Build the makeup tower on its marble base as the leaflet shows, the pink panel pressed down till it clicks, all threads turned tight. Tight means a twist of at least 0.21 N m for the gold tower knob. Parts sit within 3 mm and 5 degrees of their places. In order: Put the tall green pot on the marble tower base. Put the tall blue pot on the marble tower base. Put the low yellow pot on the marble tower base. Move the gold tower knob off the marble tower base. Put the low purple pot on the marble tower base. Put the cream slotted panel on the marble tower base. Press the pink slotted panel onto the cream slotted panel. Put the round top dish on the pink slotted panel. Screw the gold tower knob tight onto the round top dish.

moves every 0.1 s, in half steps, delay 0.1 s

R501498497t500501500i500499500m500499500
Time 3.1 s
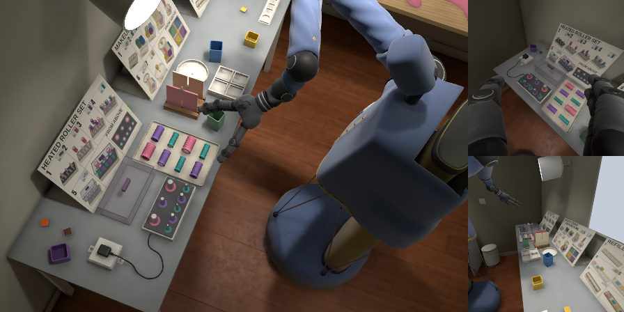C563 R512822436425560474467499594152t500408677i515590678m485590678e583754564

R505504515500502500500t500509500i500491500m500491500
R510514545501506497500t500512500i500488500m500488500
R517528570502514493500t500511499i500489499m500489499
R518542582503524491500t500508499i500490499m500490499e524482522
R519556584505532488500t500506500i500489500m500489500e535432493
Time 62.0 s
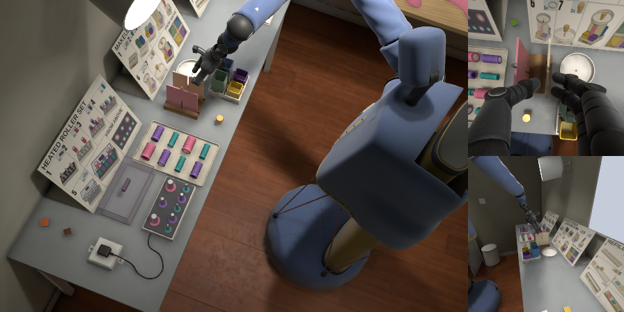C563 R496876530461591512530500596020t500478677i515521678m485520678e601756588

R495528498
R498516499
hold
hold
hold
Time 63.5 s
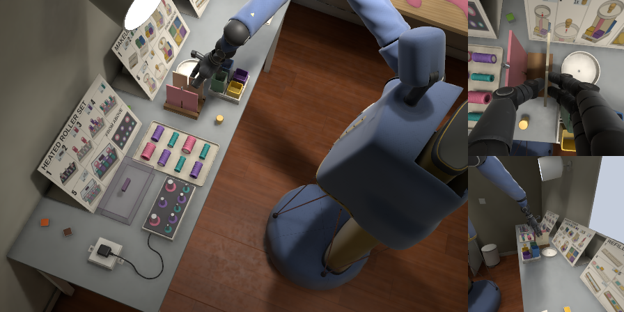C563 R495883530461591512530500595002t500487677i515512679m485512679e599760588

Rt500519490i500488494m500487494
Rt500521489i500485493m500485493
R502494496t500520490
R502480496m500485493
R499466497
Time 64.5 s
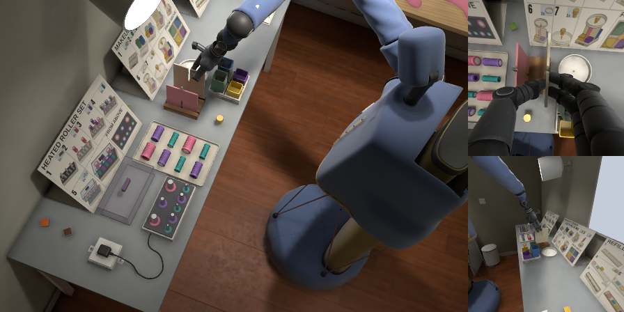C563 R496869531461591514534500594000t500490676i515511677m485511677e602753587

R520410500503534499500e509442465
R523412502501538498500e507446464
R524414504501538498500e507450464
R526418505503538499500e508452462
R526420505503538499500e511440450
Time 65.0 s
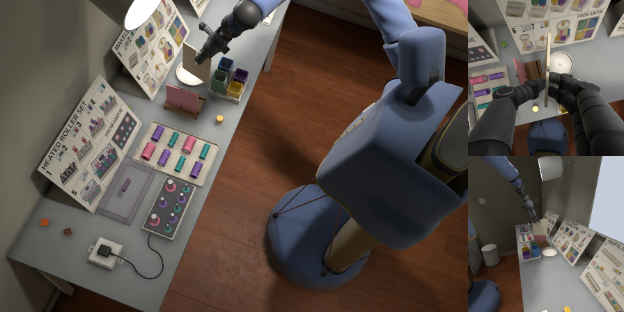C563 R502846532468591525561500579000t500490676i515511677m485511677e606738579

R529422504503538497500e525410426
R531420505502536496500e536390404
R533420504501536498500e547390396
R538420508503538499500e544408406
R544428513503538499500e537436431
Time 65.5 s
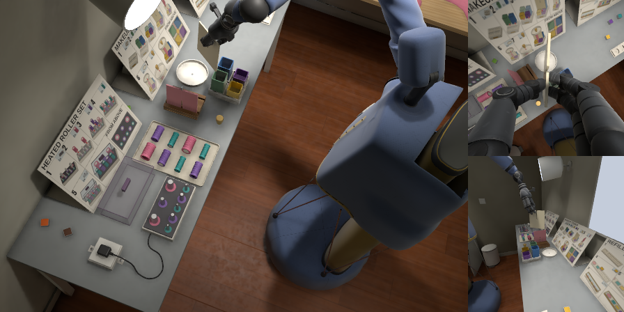C563 R511825535479591535584498554000t500490676i515511677m485511677e616713559

R546436514501536498500e538446440
R546458514501530498500e530462457
R543478511501526498500e517482481
R540510509501526498500e497502501
R536538507501526498500
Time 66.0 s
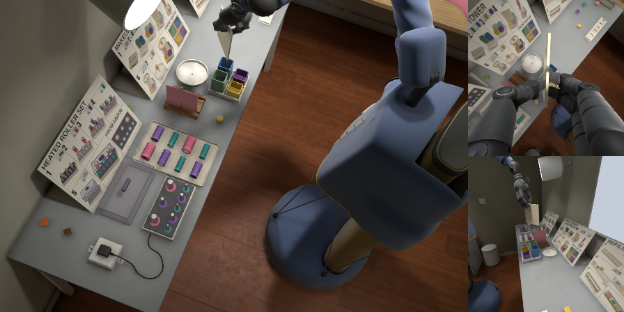C563 R523814539490591540596498528000t500490676i515511677m485511677e626700546

R528562506502530496500e464520497
R521574503502536496500e456516476
R515580500501538498500e446526483
R512582499501538498500e438542505
R508584501501538498500e435554517
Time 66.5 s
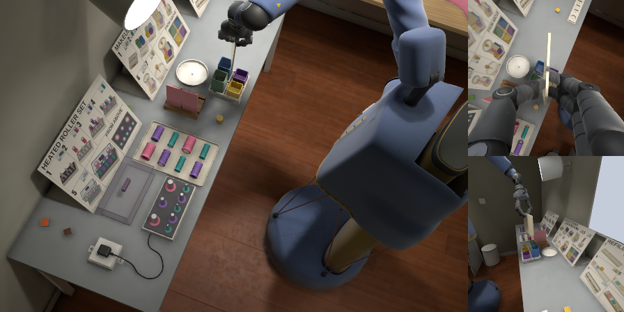C563 R529833541505591541600496497000t500490676i515511677m485511677e617704544

R505584502501536498500e435560519
R504588500500534500500e438564521
R502590496500530500500e440566521
R502578496500520500500e450558519
R502558496500508500500
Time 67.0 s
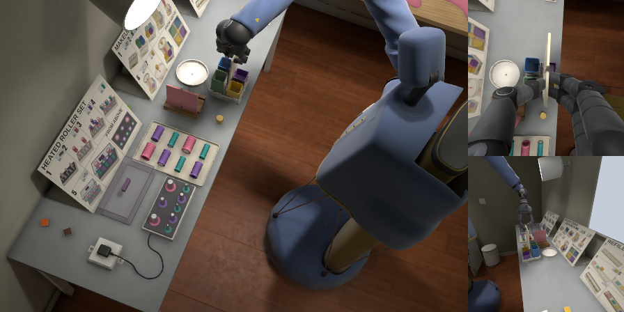C563 R531857541518591537594495466000t500490676i515511677m485511677e601719549

R502530496500502500500
R502508496
hold
hold
R493502501502498501500
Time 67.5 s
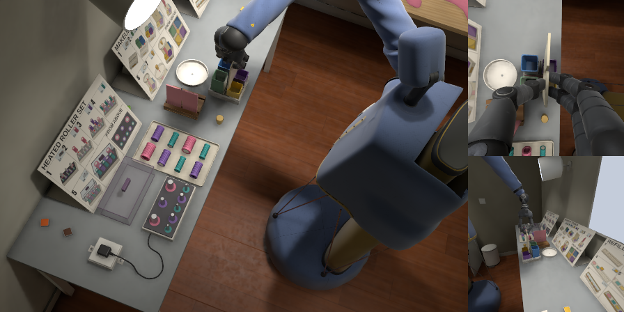C563 R531863541519591536593495464000t500490676i515511677m485511677e597725551

R486510502504496502500
R487518501
R494524499
R498528499
R501530498
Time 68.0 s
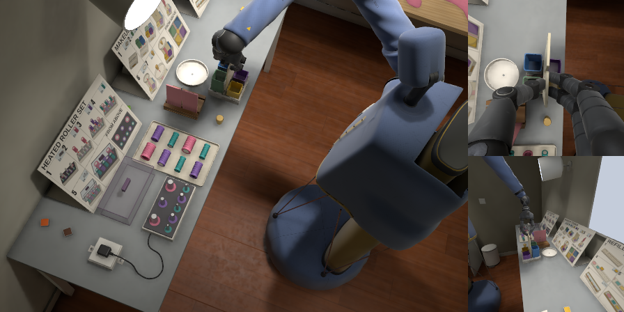C563 R528868542518591538594496466000t500490676i515511677m485511677e594728551

R502526496
R502522496
R500518496
R500516496
R501516498t500518491i500484493m500485493
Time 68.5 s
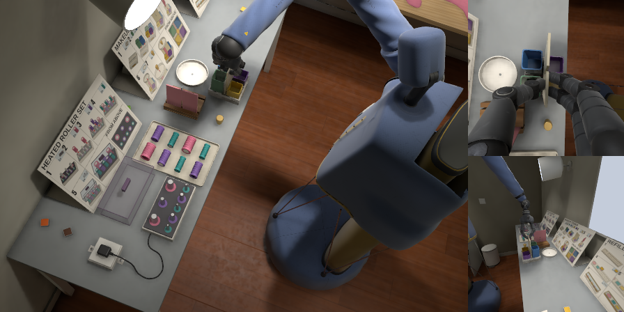C563 R528875542518591538594496466000t500490676i515511677m485511677e591732552

R501514498e491510500
R501508498e495506498
hold
hold
hold
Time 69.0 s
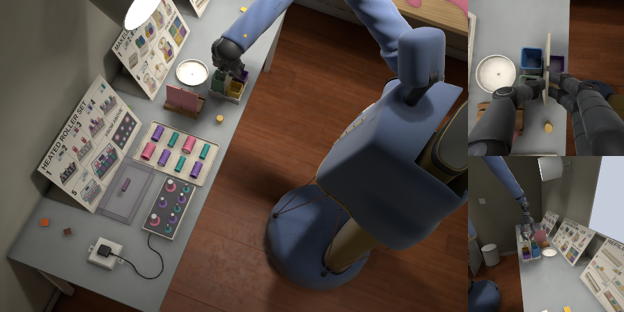C563 R528878542518591538594496466000t500490676i515511677m485511677e590734552

Rt500514494i500488495m500489495
R500496496t500505498i500496498m500496498
Rt500499500i500501500m500501500
R502494496t500498500i500502500m500502500
R501492498t500497500i500503500m500503500
R501490498t500496500i500504500m500504500
R501480498t500492500i500507500m500507500
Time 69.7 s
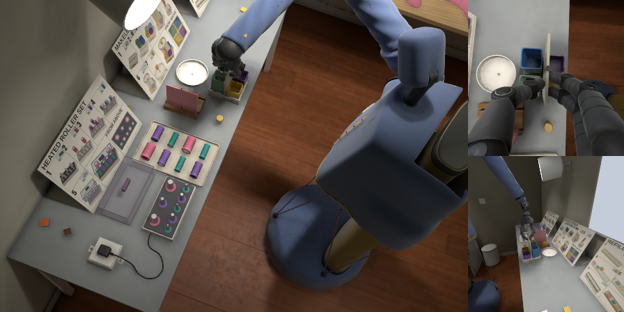C563 R528877542518591538594496466005t500487676i515514678m485514678e590733552

R502464496500498500500t500493500i500505500m500505500
R500444496500496500500t500495500
R498430495500492500500
R493430490500480500500e529454480
R489438484500468500500e530454476
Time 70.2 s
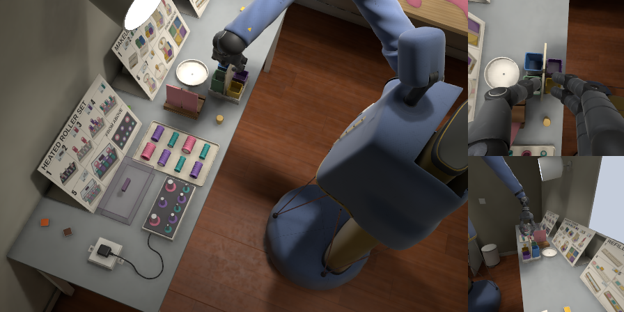C563 R528867542516591538595496469019t500479676i515520678m485520678e595727551

R485446480500464500500m500501500e528462477
R481454478500464500500e523468482
R478460477501462503500
R474464471501462503500
R471470467499462502500
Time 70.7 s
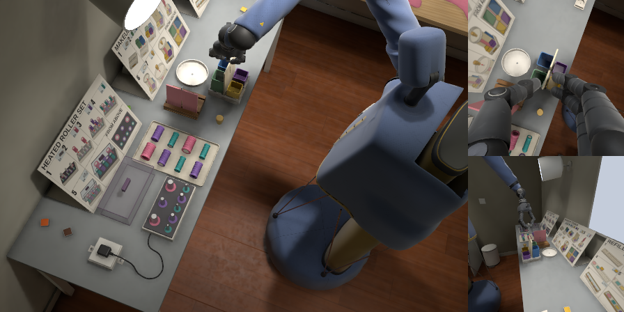C563 R523853538502591542600497501020t500478676i515520678m485521678e603715545

R467474466500462500500
R466482467500462500500
R465488465499462502500
R464492464499464502500e504496495
R464496464497462501500e500498496
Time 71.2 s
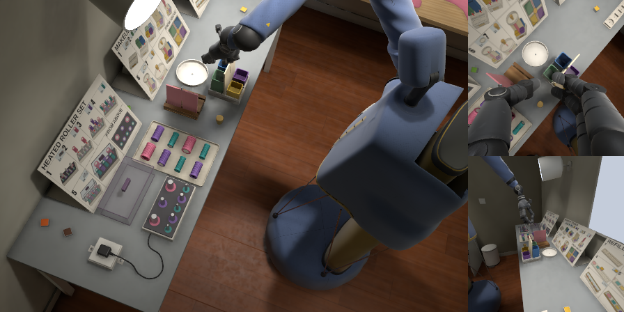C563 R514847529488591540593497536020t500478676i515520678m485521678e605711542

R464502464497462501500
R465508465498462504500
R466516467499462502500
R466518469499462502500
R467524470497462501500
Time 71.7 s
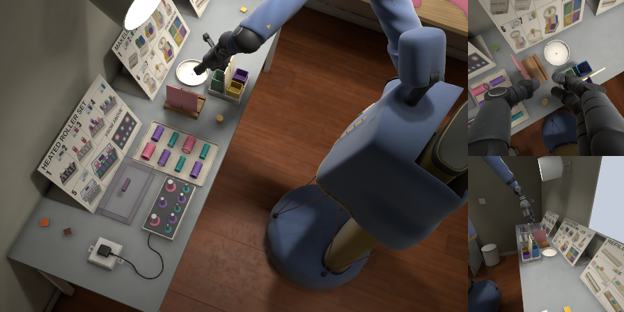C563 R504849520475591533575498566020t500478676i515520678m485521678e604712541

R470530474497462501500
R475536478497462501500e488524523
R478538481497462503500
R481544483497464503500
R485548489499466502500
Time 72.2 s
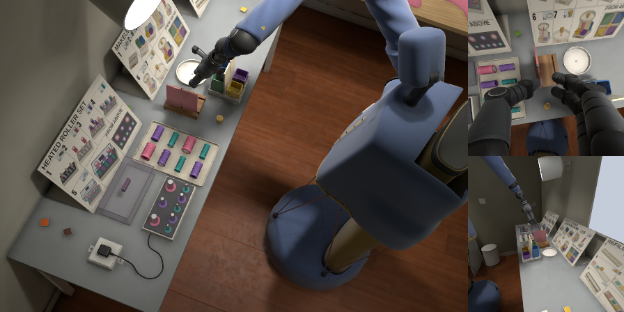C563 R496858514465591520548499588020t500478676i515520678m485521678e601717545

R490548493499474502500
R494542495497484501500
R497524497
R499508497
hold
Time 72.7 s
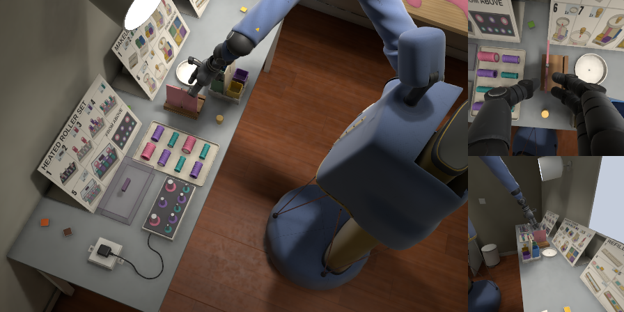C563 R493870512461591512530500596020t500478676i515520678m485521678e597724551

hold
R498516499
R493534501e477522496
R490544502e471528496
R491542500e471532500
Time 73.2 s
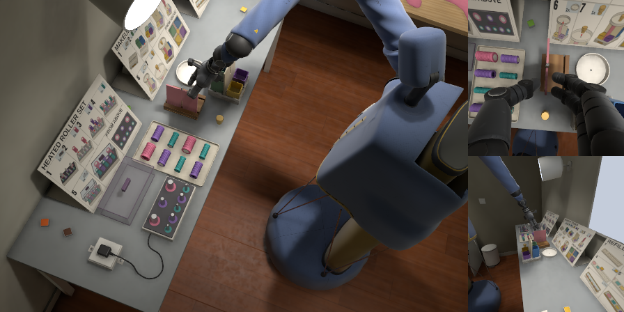C563 R492873513461591512530500595020t500478676i515520678m485521678e595726551

R494536499e476530505
R496528498e481526503
R498514499e488518501
Re493510501
R501498498
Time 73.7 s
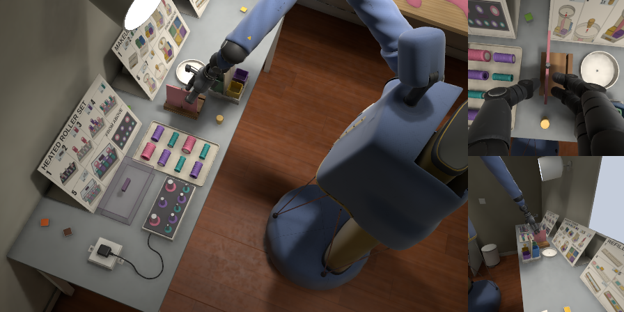C563 R490882514461591512530500595020t500478676i515520678m485521678e590732551

hold
hold
hold
Rt500505500i500496500m500496500
hold
Ri500496500m500496500
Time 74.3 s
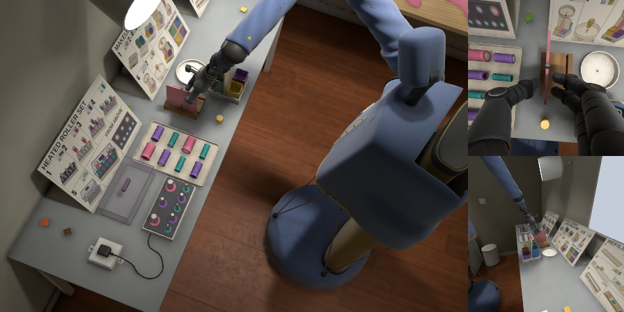C563 R490883514461591512530500595018t500479676i515520678m485520678e590732551

Rt500505500i500496500m500496500
Ri500496500m500496500
Rt500504500i500496500m500496500
Rt500505500i500496500m500496500
Ri500496500m500496500
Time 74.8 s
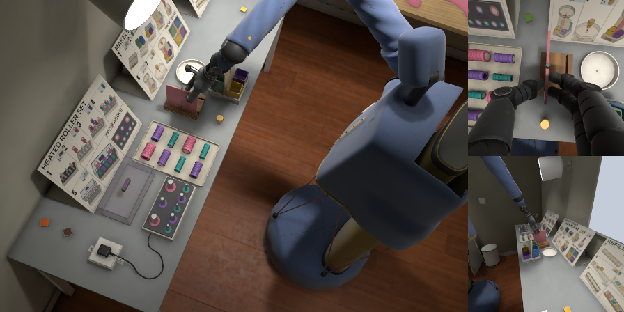C563 R490882514461591512530500595004t500487676i515513678m485514678e590732551

Rt500501500i500499500m500499500
Rt500507496i500494497m500494497
Rt500515492i500488494m500489494
Rt500520489i500484493m500485493
R502488496
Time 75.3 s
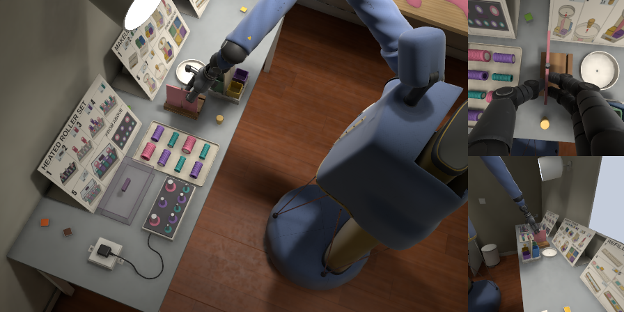C563 R490883514461591512530500595000t500489676i515511677m485511677e590732551

R502472496
R501458498
R501452498
R506440501
R513422506503502499500
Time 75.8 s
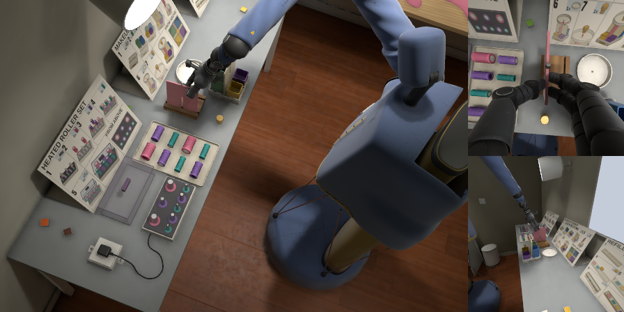C563 R491874514461591512530500595000t500490676i515511678m485511677e594728551

R526408516e555446500
R541404525503502499500
R555406533503502499500
R561412540503502499500
R567420545503504499500e587452526
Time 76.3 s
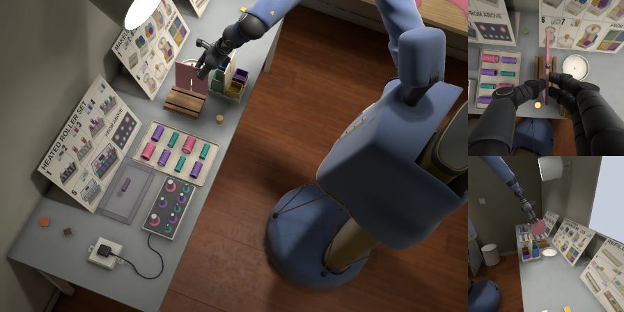C563 R501850520461591514531498595000t500490675i515511678m485511677e611713553

R574428546e590456525
R577434548503502497500e593462528
R580442551503502497500e592474539
R583450555503504497500e588498568
R588460557
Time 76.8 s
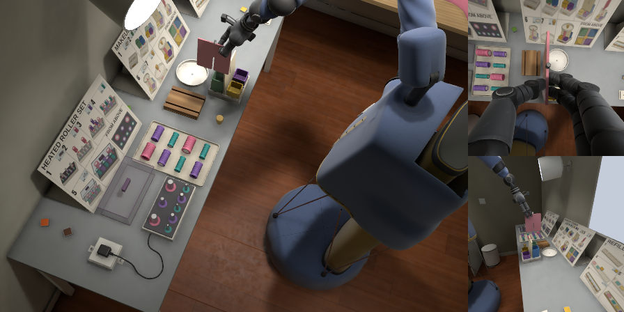C563 R521833534462591517534496594000t500490675i515511678m485511677e636702561

R583482555e577516572
R572504545501502498500e554534575
R551526532503504497500e526536560
R526538516e499526532
R508534501e486516516
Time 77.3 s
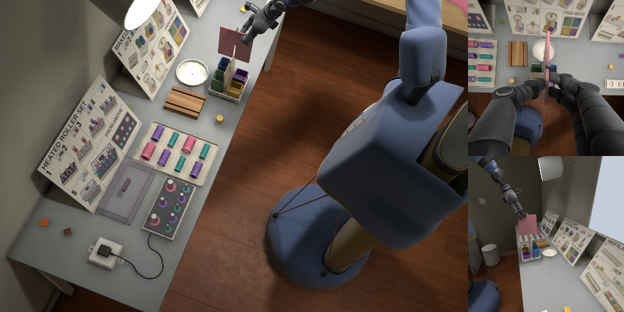C563 R540833546463591519536495593000t500490675i515511678m485511677e655707580

Re492508507
R503502497500500500500
hold
hold
hold
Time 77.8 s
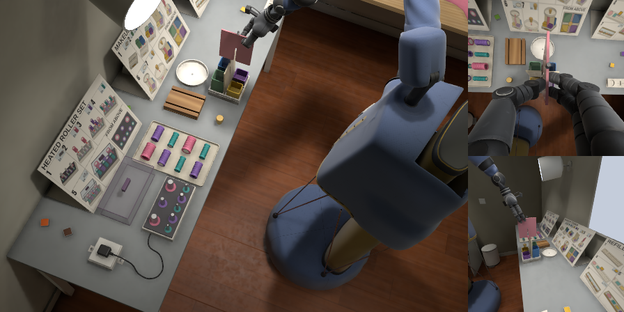C563 R540836547463591519536495593000t500490675i515511678m485511677e653709582

hold
R498498495
hold
hold
hold
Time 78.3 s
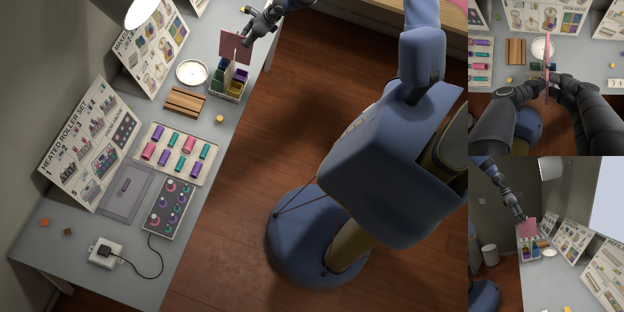C563 R540837547464591519536495593000t500490675i515511678m485511677e653709582

R495502498502500501500t500518491i500484492
R487506499504500502500
R484510497
R486512498503500503500
R494514499
R501514498
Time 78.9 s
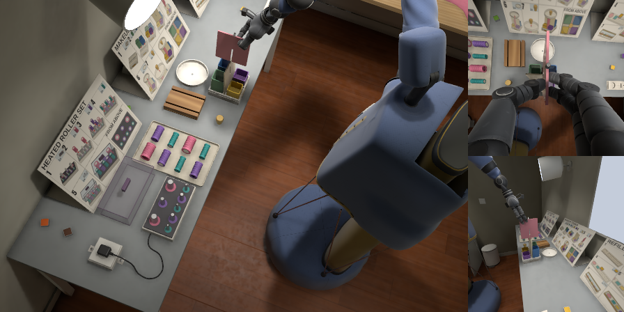C563 R537839547463590521536493593000t500490675i515511677m485511677e649710581

R502516496e489506504
R502520495
R502534495
R506548496
R506552496
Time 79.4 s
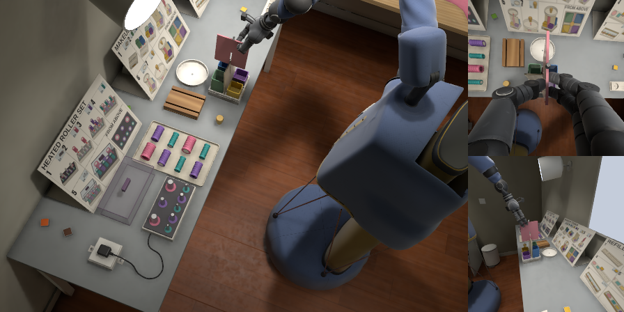C563 R537846547462590521536493593000t500490675i515511677m485511677e645712582

R506550496e473524512
R504540495
R504530495
R503526497
R503528497
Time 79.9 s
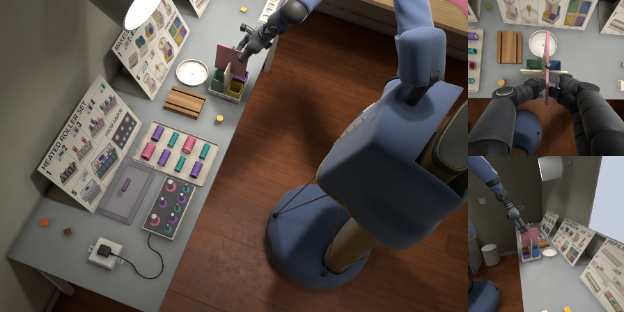C563 R538859547462590521536493593000t500490675i515511677m485511677e638718584

R504540495
R504550495
R504550495e470548528
R504542495e478558540
R503522497e488544532
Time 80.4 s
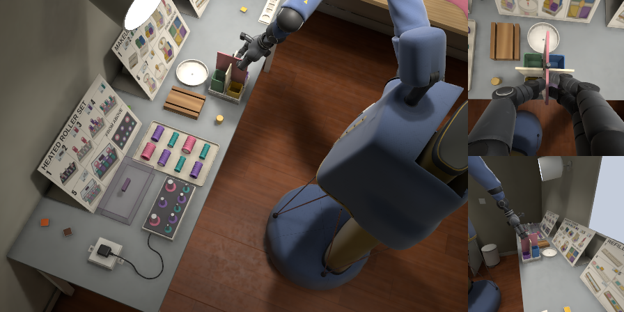C563 R539870547462590521536493593000t500490675i515511677m485511677e631725588

hold
hold
hold
hold
R501498498
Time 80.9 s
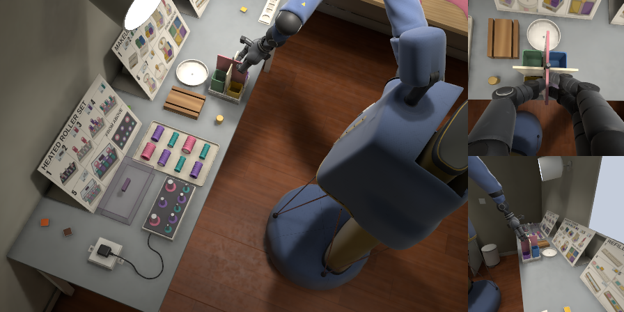C563 R539873546462590521536493593000t500490675i515511677m485511677e629730591

hold
R503498499
hold
hold
hold
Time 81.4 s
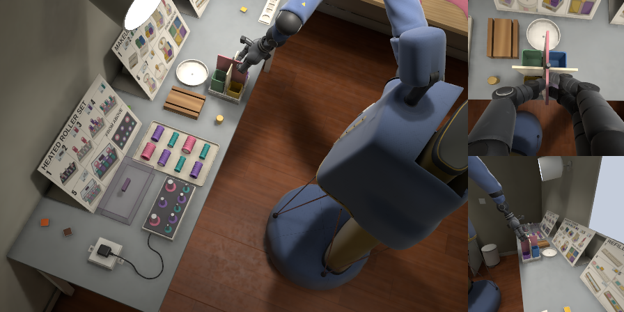C563 R539874547462590521536493593000t500490675i515511677m485511677e630730592

R499502497500502500500
R498508499501504498500
R500510500
R501510498
R502510496
R502512496500500500500
